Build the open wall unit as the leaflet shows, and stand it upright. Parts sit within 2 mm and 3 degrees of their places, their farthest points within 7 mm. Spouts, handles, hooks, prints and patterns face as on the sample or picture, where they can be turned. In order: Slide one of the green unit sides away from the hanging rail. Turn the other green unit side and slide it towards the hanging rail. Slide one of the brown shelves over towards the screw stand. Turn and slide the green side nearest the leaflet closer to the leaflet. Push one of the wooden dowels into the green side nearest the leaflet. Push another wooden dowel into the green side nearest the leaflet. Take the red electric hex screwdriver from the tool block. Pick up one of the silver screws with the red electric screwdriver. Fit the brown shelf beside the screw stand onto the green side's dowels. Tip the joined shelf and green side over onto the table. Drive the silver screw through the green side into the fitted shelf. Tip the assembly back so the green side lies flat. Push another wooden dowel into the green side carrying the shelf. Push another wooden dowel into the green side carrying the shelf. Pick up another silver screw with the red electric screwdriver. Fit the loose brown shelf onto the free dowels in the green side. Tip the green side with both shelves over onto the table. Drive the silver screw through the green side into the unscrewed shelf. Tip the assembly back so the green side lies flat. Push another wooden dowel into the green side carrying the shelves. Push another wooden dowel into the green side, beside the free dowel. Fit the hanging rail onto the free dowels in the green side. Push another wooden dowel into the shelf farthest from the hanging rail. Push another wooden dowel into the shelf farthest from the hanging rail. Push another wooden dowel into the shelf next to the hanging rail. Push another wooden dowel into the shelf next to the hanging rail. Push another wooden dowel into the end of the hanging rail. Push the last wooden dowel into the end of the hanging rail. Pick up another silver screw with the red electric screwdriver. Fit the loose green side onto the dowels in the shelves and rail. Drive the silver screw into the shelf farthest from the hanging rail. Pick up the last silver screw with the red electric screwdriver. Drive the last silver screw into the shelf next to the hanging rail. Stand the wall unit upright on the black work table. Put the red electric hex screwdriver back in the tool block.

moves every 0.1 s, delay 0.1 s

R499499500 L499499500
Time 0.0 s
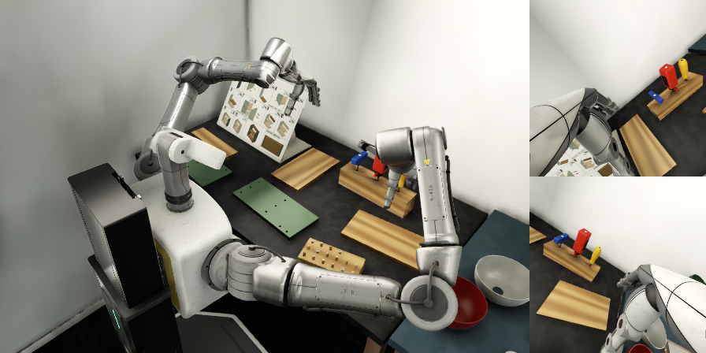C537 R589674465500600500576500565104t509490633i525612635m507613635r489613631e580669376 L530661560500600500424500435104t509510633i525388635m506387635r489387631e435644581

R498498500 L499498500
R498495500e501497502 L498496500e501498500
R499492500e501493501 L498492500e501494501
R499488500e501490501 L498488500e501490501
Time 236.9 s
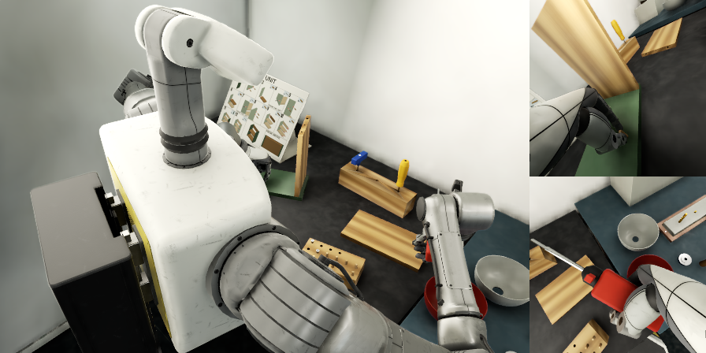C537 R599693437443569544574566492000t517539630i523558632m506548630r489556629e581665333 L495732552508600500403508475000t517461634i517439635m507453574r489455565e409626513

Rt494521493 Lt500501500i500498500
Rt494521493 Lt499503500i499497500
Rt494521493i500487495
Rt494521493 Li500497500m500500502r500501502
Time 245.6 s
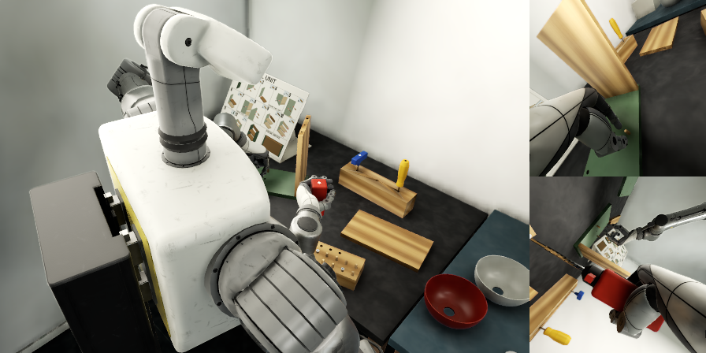C537 R545685481577510563437497577000t517539630i523556631m506549631r489556629e544688348 L491725550500600500403500475005t516465634i517434635m507453580r489457571e407619513

Rt494521493
Rt494521493
R499499500t494521493
R499501501t494521493
R500503501t494521493
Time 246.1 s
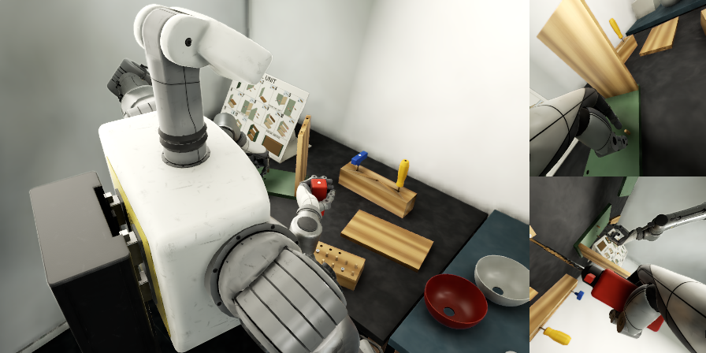C537 R545685482577510563437497577000t517539630i524556631m506549630r489556629e544688348 L491725550500600500403500475005t516465634i517434635m507453580r489457571e407619513

R500503500t494521493
R500503499t494521493
R500502499t494521493
R499501499t494521493
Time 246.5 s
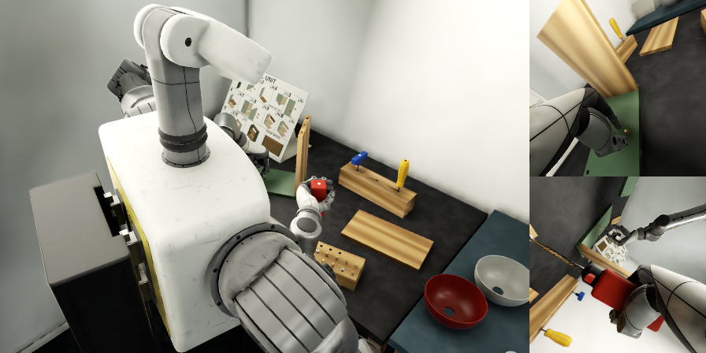C537 R545687482577510563437497577000t517539630i524556631m506549630r489556629e543688348 L491725550500600500403500475005t516465634i517434635m507453580r489457571e407619513

Rt494521493
R498499499t494521493m499499499
R498499497t494521493
R500499496t494521493
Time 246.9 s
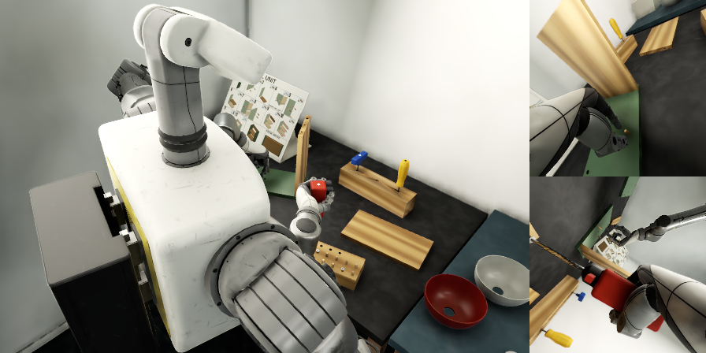C537 R545687483577510563437497577000t517539630i524556631m506548630r489556629e543689348 L491725550500600500403500475005t516465634i517434635m507453580r489457571e407619513

R502499497t494521493m500498499
Rt494521493
R500498501t494521493
R500499501t494521493m500499499
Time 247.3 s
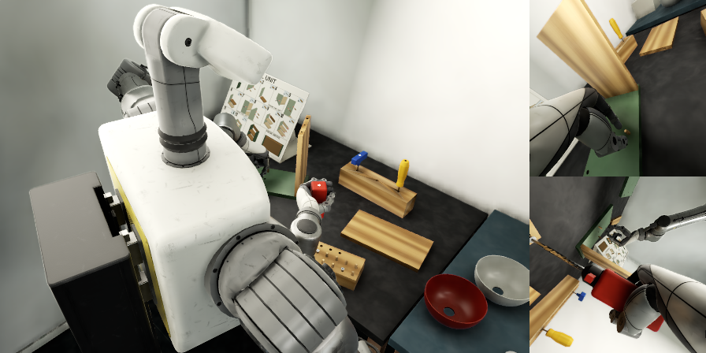C537 R545687482577510563437497577000t517539630i524556631m506548630r489556629e543689348 L491725550500600500403500475005t516465634i517434635m507453580r489457571e407619513

R499501499t494521493
R498502498t494521493
R499503498t494521493
R500503498t494521493
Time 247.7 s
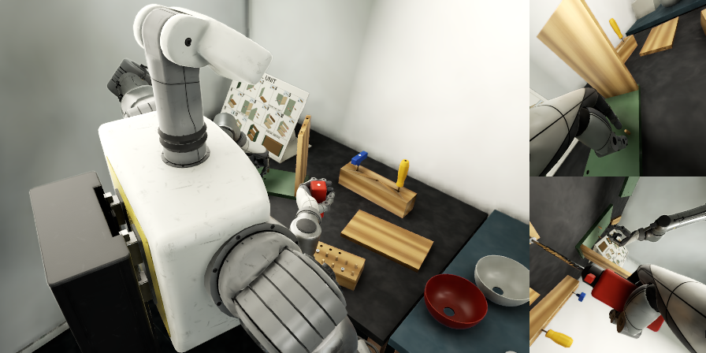C537 R545688483577510563437497577000t517539630i524556631m506548629r489556629e542689348 L491725550500600500403500475005t516465634i517434635m507453580r489457571e407619513

Rt494521493
R500501498t494521493
R500498498t494521493
R500494498t494521493
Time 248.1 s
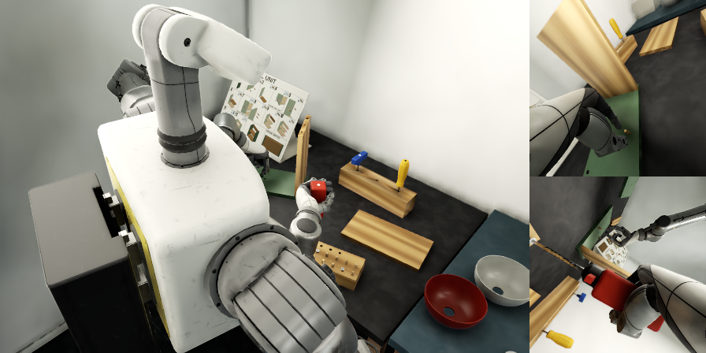C537 R545688482577511563437497577000t517539630i524556631m506548629r489556629e543688348 L491725550500600500403500475005t516465634i517434635m507453580r489457571e407619513

R500490498t494521493
R499485498t494521493
R499482499t494521493
R500480499t494521493
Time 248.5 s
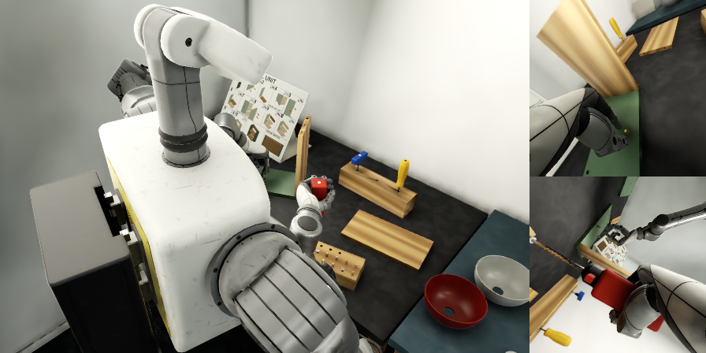C537 R545684482577510563437497577000t517539630i524556631m506548629r489556629e544688349 L491725550500600500403500475005t516465634i517434635m507453580r489457571e407619513

R500479499t494521493
R499480499t494521493
R499483499t494521493
R499489498t494521493
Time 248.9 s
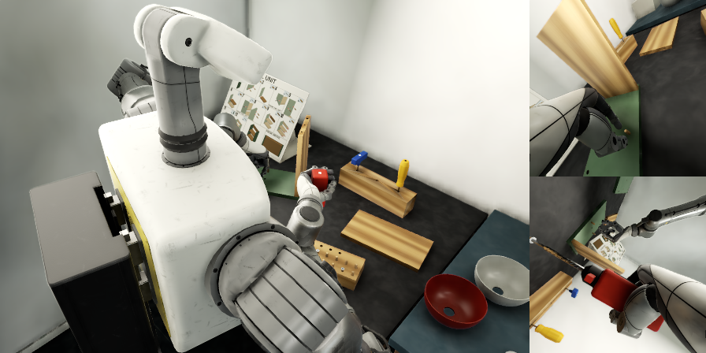C537 R545676482577510563437497577000t517539630i524556631m506548629r489556629e548686351 L491725550500600500403500475005t516465634i517434635m507453580r489457571e407619513

Rt494521493
Rt494521493
Rt494521493
Rt494521493
R499494496t494521493 L502499494500499500500
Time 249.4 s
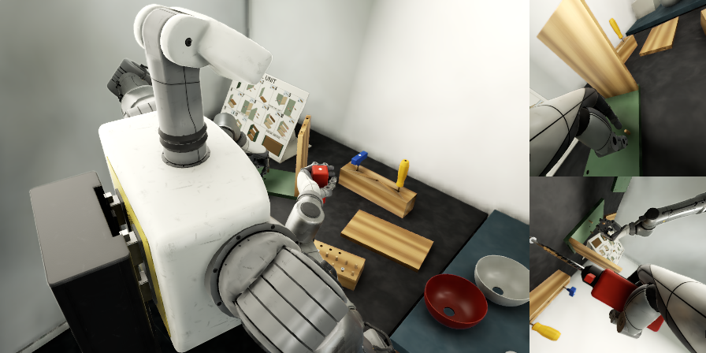C537 R545674482577510563437497577000t517539630i524556631m506548629r489556629e549685351 L491725550500600500403500475005t516465634i517434635m507453580r489457571e407619513

R499488492502499500500t494521493 L507499487500498500500
R497484484503498500500t494521493e508498490 L513500478501496500500
R494484472503498500500t493521493e508501481 L518500469501494500500
R491485461503499500500t493521493e505504472 L522500463500492500500
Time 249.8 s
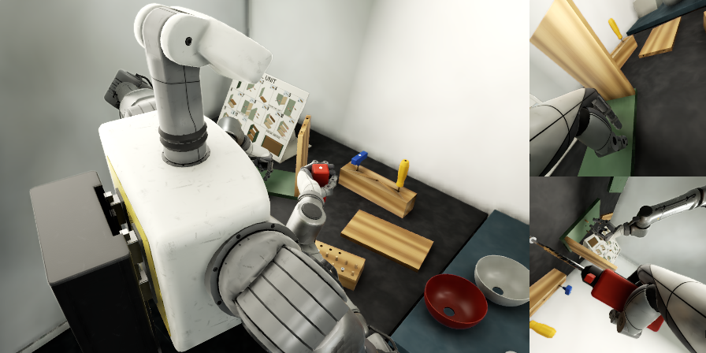C537 R544669478576508565435495576000t517539630i524556631m506548629r489556629e550685349 L496725544499600500404499471005t516465634i517434635m507453580r489457571e404625510

R491487455504499500500t493521493e502506464 L525500460500492501500
R491488453504498500500t493521493e500506460 L529500459500492501500
R490489452504498500500t493521493e498505458 L532501460500491500500
R494490452504500500500t493521493e496503457 L534501462501491500500
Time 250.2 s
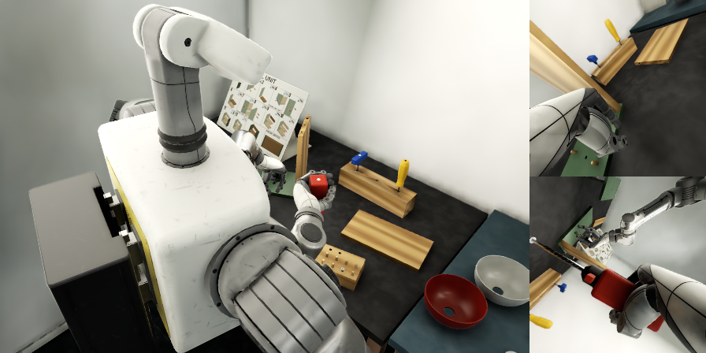C537 R539663456573503568432491573000t517539630i524556631m506548629r489556629e552687328 L510726525498600499410498457005t516465634i517434635m507453580r489457571e405648501

R500492453503502501500t493521493e494502455 L535501464501492500500
R508495454503503501500t493521493e494499453 L538501466500493500500
R518497455503503501500t493521493e496495451 L540500468500493500500
R522499459502504501500t493521493e497492453 L541500470500493500500
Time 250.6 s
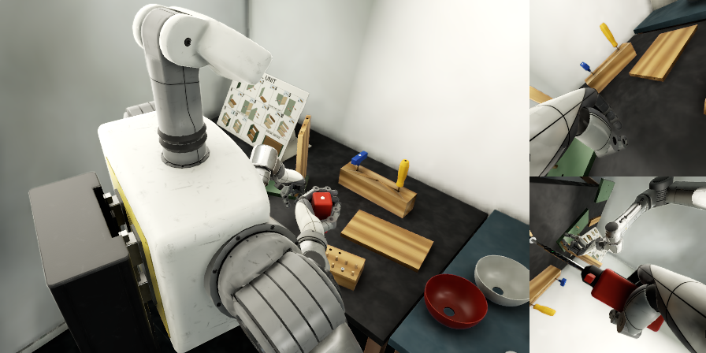C537 R543661436575502566435486574000t517539630i524556631m506548629r489556629e550687307 L526726511498600499416498446005t516465634i517434635m507453580r489457571e418665494

R520499464501504501500t493521493e496491459 L542501471501493500500
R515499471501503500500t493521493i498488495e495492467 L543501473501493500500
R511500479t493521493e495494476 L543500475501493499500
R507499487500502500500t493521493e497496486 L544500477501493499500
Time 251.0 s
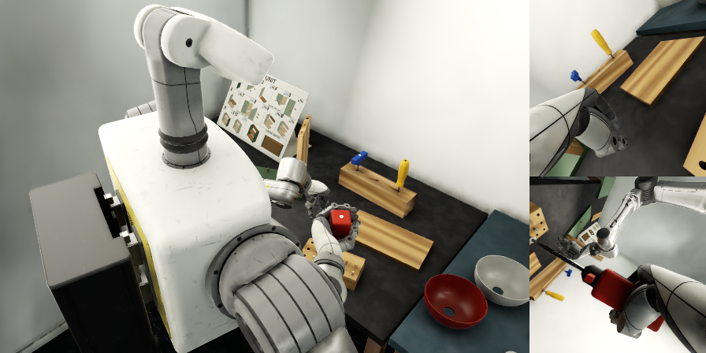C537 R550661424577501563437485577000t517539630i524556631m506548629r489556629e549684295 L543727501498600500421499439005t516465634i517434635m507453580r489457571e432674489

R502499494t493521493i498489496e499499496 L545500479501493499500
R500500498t493521493e501500499 L546501481501493499500
Rt493521493e502500500 L547501482501493499500
Rt493521493 L548500484501492499500
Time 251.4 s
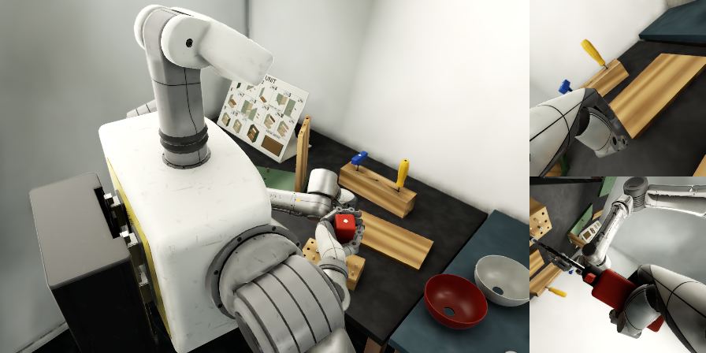C537 R552661422578501562438485577000t517539630i522557631m506548629r489556629e548683291 L564728493499600501428500430005t516465634i517434635m507453580r489457571e454681481

Rt493521493 L548500488501492499500
Rt493521493 L546500490501493498500e550494483
Rt493521493 L542500491501493498500e546491484
Rt493521493 L535500493501494499500e540491485
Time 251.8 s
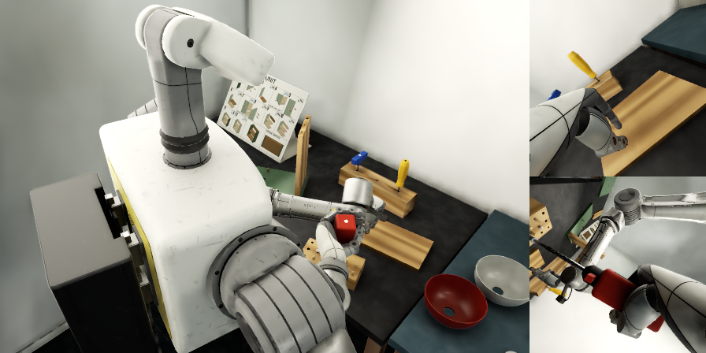C537 R552661422578501562439485577000t517539630i522557631m506548629r489556629e548683291 L585728488500600502437501422005t516465634i517434635m507453580r489457571e477681473

Rt493521493 L527499495501495499500
Rt493521493 L518499497
Rt493521493 L512499498500498499500
Rt493521493 L508499498500498499500
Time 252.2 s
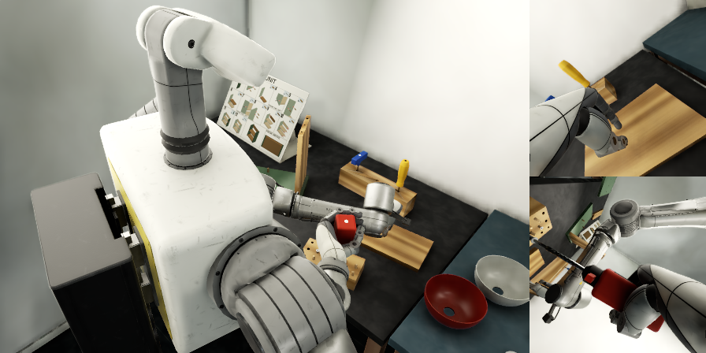C537 R552661422578501562439485577000t517539630i522557631m506548629r489556629e548683291 L596729486500600502442502419005t516465634i517434635m507453580r489457571e491678468

Rt493521493 L506499499
Rt493521493 L503500499
Rt493521493
Rt493521493
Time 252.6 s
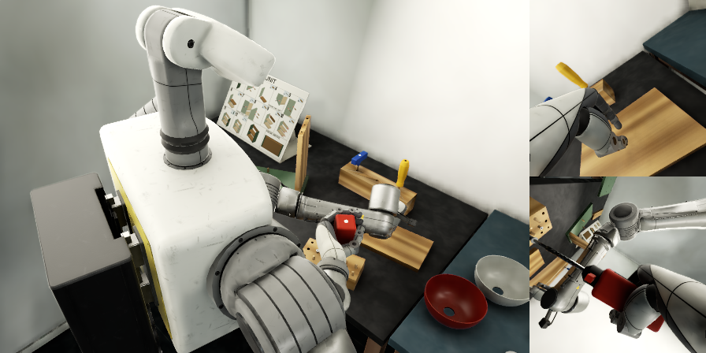C537 R552661422578501562438485577000t517539630i522557631m506548629r489556629e548683291 L599729485501600502443502418005t516465634i517434635m507453580r489457571e495676466

Rt493521493
Rt493521493
Rt493521493
Rt493521493
R498499500t493521493 L499499502
Rt493521493
Rt493521493
